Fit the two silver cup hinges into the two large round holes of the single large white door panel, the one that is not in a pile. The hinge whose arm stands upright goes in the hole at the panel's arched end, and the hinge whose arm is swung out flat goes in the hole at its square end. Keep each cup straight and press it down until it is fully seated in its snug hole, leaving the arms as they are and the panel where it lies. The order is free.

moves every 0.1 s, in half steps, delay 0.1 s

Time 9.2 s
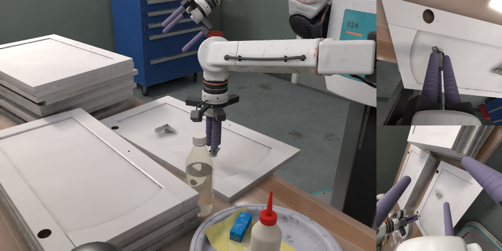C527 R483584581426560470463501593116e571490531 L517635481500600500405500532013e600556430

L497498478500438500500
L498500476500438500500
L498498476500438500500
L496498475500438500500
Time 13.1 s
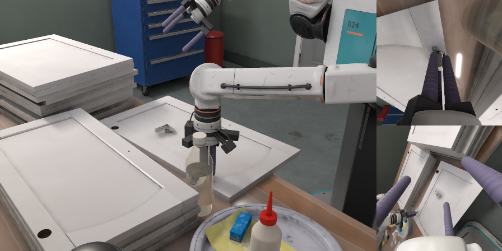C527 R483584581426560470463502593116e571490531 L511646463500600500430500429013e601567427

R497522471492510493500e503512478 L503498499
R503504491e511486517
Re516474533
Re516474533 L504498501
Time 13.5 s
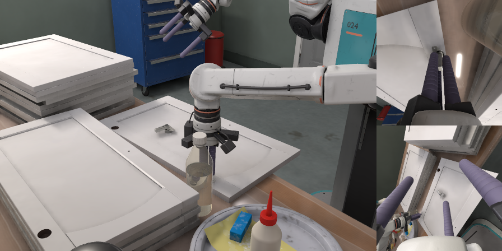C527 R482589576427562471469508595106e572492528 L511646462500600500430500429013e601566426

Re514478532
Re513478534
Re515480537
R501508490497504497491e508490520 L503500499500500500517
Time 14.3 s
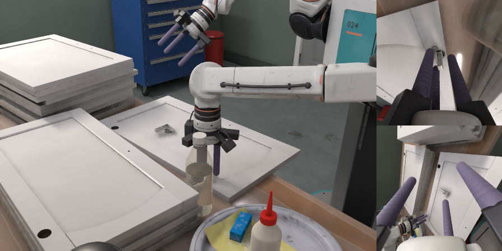C527 R481598566430566472480519596095e575488533 L511644462500600500430500429039e602566426

R511574426479528480500e491508490 L523420493499508510500
R516570431479528480500e487500506 L537418490497514516508
R518562436483524481500e483498511 L548432483493518519500
R516556442485522482500e483508500 L553446480493518521508
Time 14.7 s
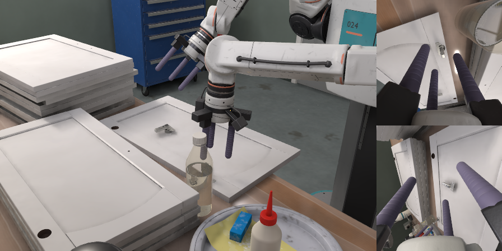C527 R483615551435572476505535594095e573491528 L517628461491600498425492435058e608557419

R517556446486522480500 L557452475490520522500
R518562447488524479500 L562456473488524523500
R518560449489526477500 L566460474487524525507
R509546463491526471500 L565466478488522523500
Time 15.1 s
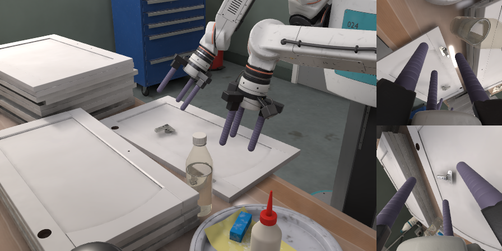C527 R487628538443580480527542587095e569494526 L529618455472596492418472449071e625551405

R500532477494524468500e446478583 L562472479486520523500
R495524485495522471497e440480598 L553476482487518519505
R494514492497518478500e445488597 L536486487492512512500
R493506495499514485500e447492602 L522492493493508508500
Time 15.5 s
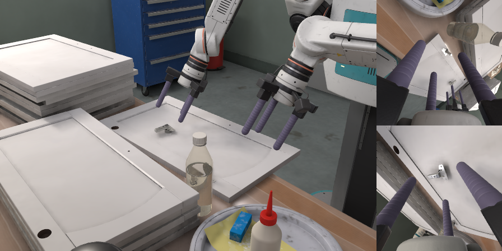C527 R486636533458590485551537578092e560492538 L542612451455589489418454465078e644549395

R492504499501510485500e447500611 L519494494494506506500
R494504498499510485500e448510607 L519492494494506506500
R496504499499512485500 L519492494495506507500
R492504497501512485496 L522492493495506507503
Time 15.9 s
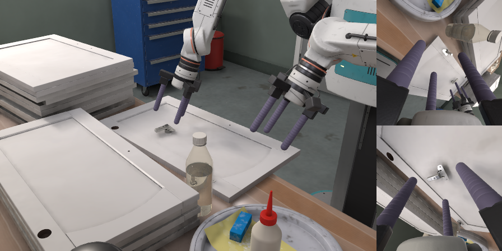C527 R485637532467594488561531573092e549491561 L546611449450586487419448471078e650548393

R491510497503518478500e449538563 L525494490494506506500
R489514496504524470491e443548548 L527492490492508510500
R489516494505524468500e445552531 L521492495
R491516495505522472494e450550514 L510496497497502503500
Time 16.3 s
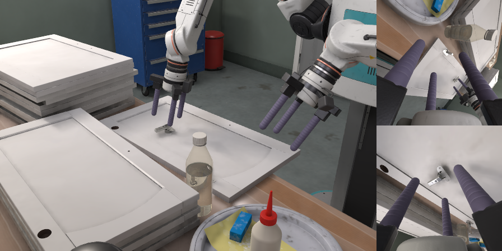C527 R482640531484599494576516563082e539498575 L551610447444582486421442478081e658549391

R494514498505518479500 L502498501
R496512499506514483500
R500508500503508491500
R502502501501502496500
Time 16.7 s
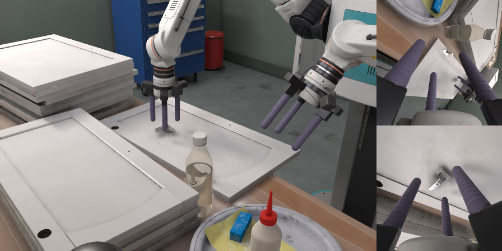C527 R480643531499600500585501553076e531506577 L551609447444581485422442479081e659549391

hold
hold
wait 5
R504496501
hold
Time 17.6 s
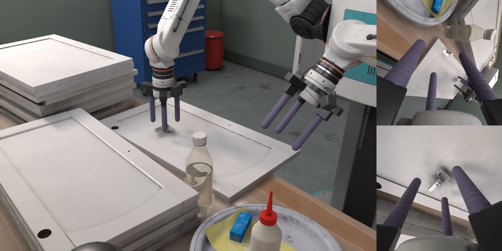C527 R480643531500600500585500553076e530507577 L551609447444581485422442479081e659549391

hold
R501504498500500500474
R499510496500500500460
R499512496500500500460
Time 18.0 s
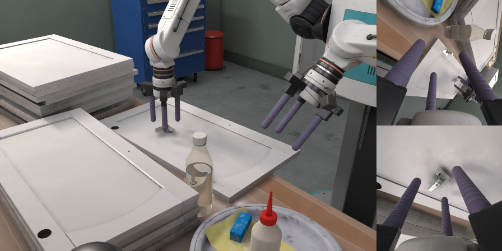C527 R481644531500600500585500553076e530508577 L551609447444581485422442479081e659549391

R499508497500500500461
R500504500
hold
hold
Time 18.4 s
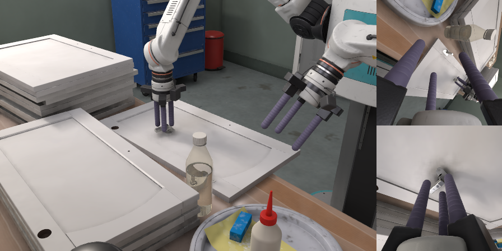C527 R480646530500600500585499553032e528509575 L551609447444581485422442479081e659549391

R504498499499500502493
hold
R502498501500500500500
R500502500
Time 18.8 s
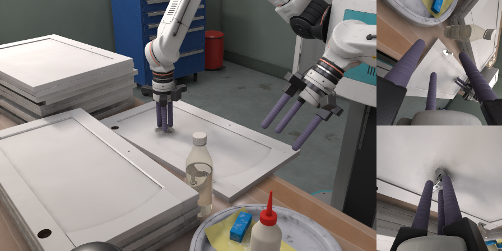C527 R480646530500600500585500553025e529509575 L551609447444581485422442479081e659549391

R502508501
hold
R502500501
R502500501500500500475
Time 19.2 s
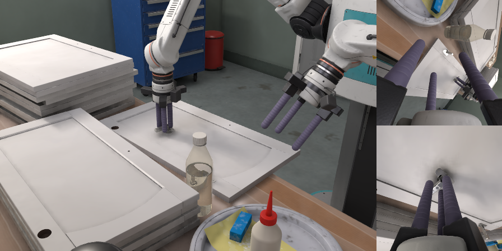C527 R480647530500600500585500553025e528510575 L551609447444581485422442479081e659549391

hold
hold
hold
hold
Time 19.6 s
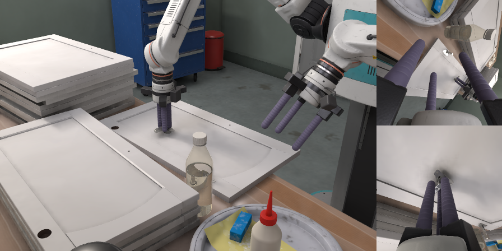C527 R480647530500600500585500553016e528510575 L551609447444581485422442479081e659549391

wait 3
R502488501
R500476500
R491462501500498500500
R478456503500496500500
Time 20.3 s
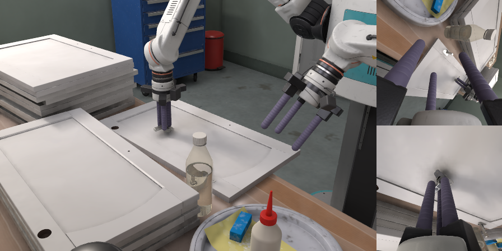C527 R480645530500600500585500553016e529509576 L551609447444581485422442479081e659549391

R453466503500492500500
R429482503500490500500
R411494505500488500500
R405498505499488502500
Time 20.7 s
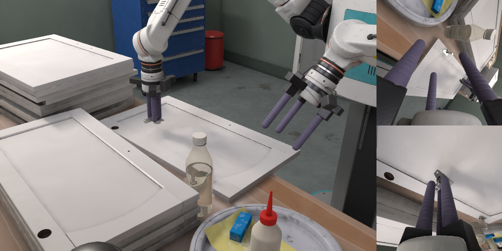C527 R470638531501600500582499557016e527511579 L551609447444581485422442479081e659549391

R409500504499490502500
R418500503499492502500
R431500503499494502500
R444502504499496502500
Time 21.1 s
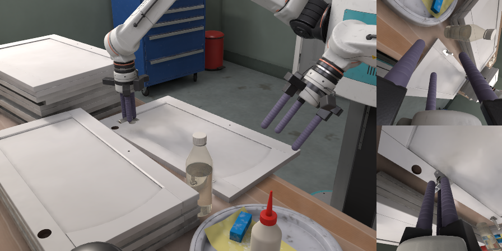C527 R450639531501600500577499564016e520523577 L551609447444581485422442479081e659549391

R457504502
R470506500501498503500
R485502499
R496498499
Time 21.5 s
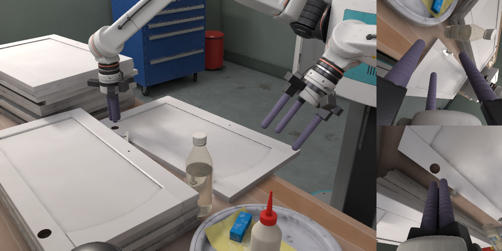C527 R439640532501600500576499566007e516531574 L551609448444581485422442479081e659549391

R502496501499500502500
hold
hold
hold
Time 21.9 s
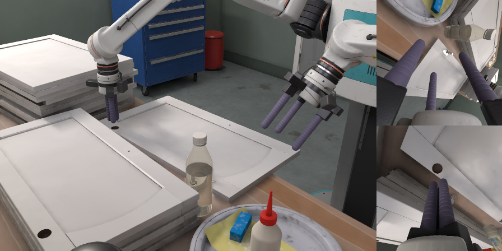C527 R438640532500600500575500566007e516531574 L551609447444581485422442479081e659549391

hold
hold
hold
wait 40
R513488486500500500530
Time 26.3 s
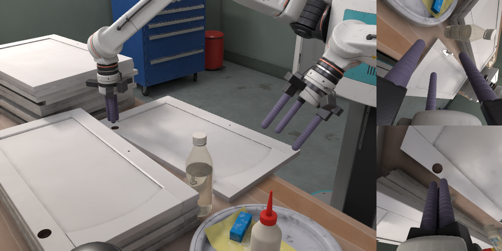C527 R438640532500600500575500566008e516531574 L551609447444581485422442479081e659549391

R525480471500500500540
R532478462500500500540
R534482463500500500540
R527486471500500500540
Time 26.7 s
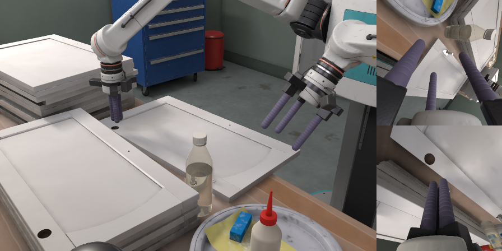C527 R443637526500600500575500566008e517527572 L551609447444581485422442479081e659549391

R518492479500500500540
R511496487500500500538
R506496496
hold
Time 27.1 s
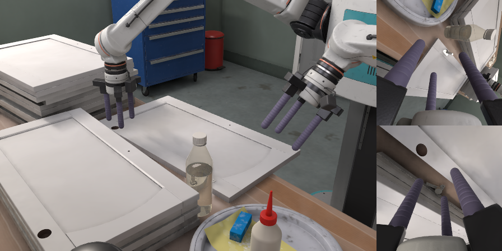C527 R447636521500600500575500566070e519525570 L551609447444581485422442479081e659549391

hold
hold
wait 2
R501500490498500499468
R502502477497502497500
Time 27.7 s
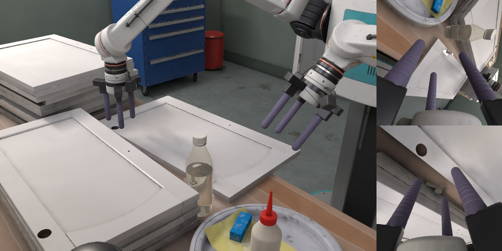C527 R447636521500600500575500566070e519524570 L551609447444581485422442479081e659549391

R499506466496502494500
R500512458496502494500
R500522458495504496500
R501526462495502496500
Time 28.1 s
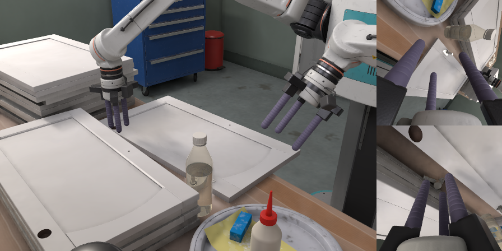C527 R446639513504600497577499564038e517529566 L551609447444581485422442479081e659549391

R500530475497502497500
R501532485496502499500
R503530492
R503526497
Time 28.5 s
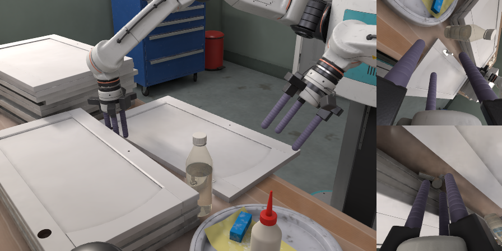C527 R446646508507600494578498563038e514536561 L551609447444581485422442479081e659549391

R503516499
R501508498500500500462
hold
hold
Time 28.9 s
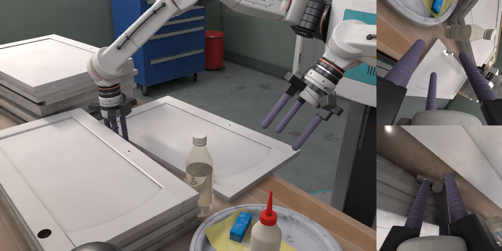C527 R446650508507600494578498563035e514539560 L551609447444581485422442479081e659549391

hold
hold
hold
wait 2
R509484503 L487496514506510502497
